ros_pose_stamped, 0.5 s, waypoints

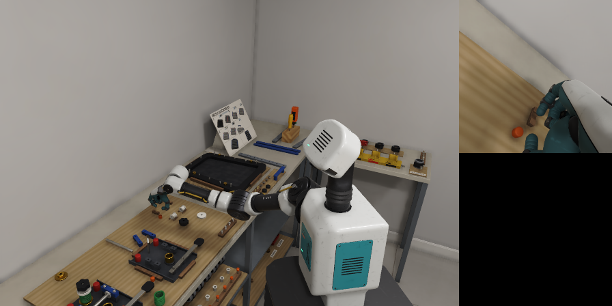R 542 -652 858, 0 -1 -100, 82 -57 0, 16, tips 17 25 107, 17 69 108, 6 44 74, -10 40 66, -22 39 60. Base. Camera 397 739 1773, -11 -90 -42, -99 11 2
pose: {position: {x: 0.5418, y: -0.6519, z: 0.8580}, orientation: {x: 0.887, y: 0.462, z: -0.003, w: 0.002}}
gripper: {position: 0.0158}
thumb: {thumb_x: 0.0173, thumb_y: 0.0253, thumb_z: 0.1069}
index: {index_x: 0.0172, index_y: 0.0685, index_z: 0.1075}
middle: {middle_x: 0.0062, middle_y: 0.0436, middle_z: 0.0738}
ring: {ring_x: -0.0098, ring_y: 0.0397, ring_z: 0.0656}
little: {little_x: -0.0215, little_y: 0.0388, little_z: 0.0596}
base: {forward: 0.0000, left: 0.0000, turn_left: 0.000}

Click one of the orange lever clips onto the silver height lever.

pose: {position: {x: 0.5418, y: -0.6491, z: 0.8255}, orientation: {x: 0.886, y: 0.463, z: -0.003, w: 0.002}}
gripper: {position: 0.0155}
index: {index_x: 0.0172, index_y: 0.0693, index_z: 0.1073}
middle: {middle_x: 0.0062, middle_y: 0.0436, middle_z: 0.0739}
ring: {ring_x: -0.0100, ring_y: 0.0395, ring_z: 0.0656}
little: {little_x: -0.0212, little_y: 0.0386, little_z: 0.0588}
base: {forward: 0.0001, left: 0.0001, turn_left: 0.000}
